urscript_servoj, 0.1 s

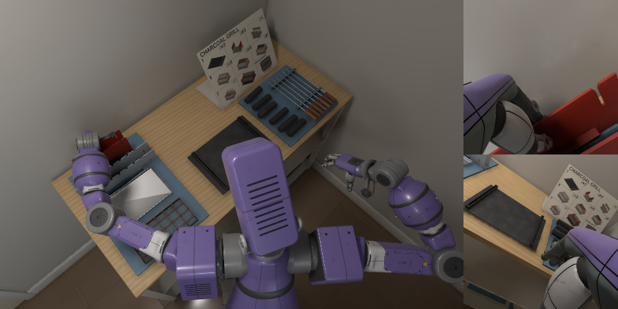R joints 119 105 -63 137 111 -73 2, 320 -292 252, 0 1 -100, 82 57 0, 96, tips 15 -12 123, 21 106 124, 4 106 125, -13 107 122. L joints 97 68 -63 57 62 -60 30, 567 619 103, 0 0 -100, -78 -62 0, 0, tips 15 -38 124, 24 -52 126, 6 -53 125, -10 -40 65. Torso joints 423. Base. Camera -72 115 1222, 46 -4 -89, -6 -100 1
servoj([2.0846, 1.8264, -1.0973, 2.3942, 1.9443, -1.2795, 0.0353]) # right
rq_move(0) # right
set_thumb([0.015, -0.012, 0.123]) # right
set_index([0.021, 0.106, 0.124]) # right
set_middle([0.004, 0.106, 0.125]) # right
set_ring([-0.013, 0.107, 0.122]) # right
servoj([1.6846, 1.1940, -1.1040, 1.0001, 1.0872, -1.0387, 0.5176]) # left
rq_move(255) # left
set_thumb([0.015, -0.038, 0.124]) # left
set_index([0.024, -0.052, 0.126]) # left
set_middle([0.006, -0.053, 0.125]) # left
set_ring([-0.010, -0.040, 0.065]) # left
set_torso([0.423])
set_base([0.000, 0.000, 0.0000])

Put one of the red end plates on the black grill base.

servoj([1.6865, 1.1941, -1.1035, 1.0007, 1.0868, -1.0411, 0.5167]) # left
set_thumb([0.017, -0.061, 0.116]) # left
set_index([0.021, -0.039, 0.121]) # left
set_middle([0.005, -0.045, 0.120]) # left
set_ring([-0.010, -0.040, 0.063]) # left
